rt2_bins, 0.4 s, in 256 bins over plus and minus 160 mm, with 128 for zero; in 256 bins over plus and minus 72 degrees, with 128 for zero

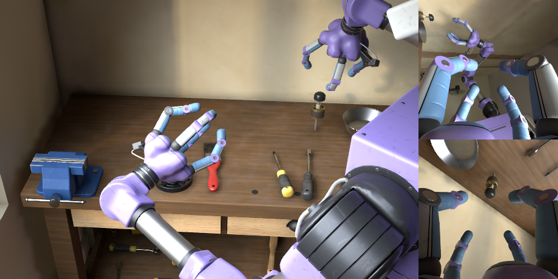R 575 -567 249, 37 -21 -91, 76 63 16, 109, tips 0 -64 179, 65 0 179, 0 65 179, -64 0 179. L 585 -46 307, -9 -93 35, 83 12 54, 64, tips 0 42 178, 42 0 179, 0 -42 179, -41 0 179. Camera -190 772 1066, 56 -59 -58, -73 -69 0

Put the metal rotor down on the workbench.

1 128 128 128 128 128 128 112 128 128 128 128 128 128 128 128 128 128 128 128 128 128 128 128 128 128 172 128 128 128 128 128 128 128 128 128 128 128 128
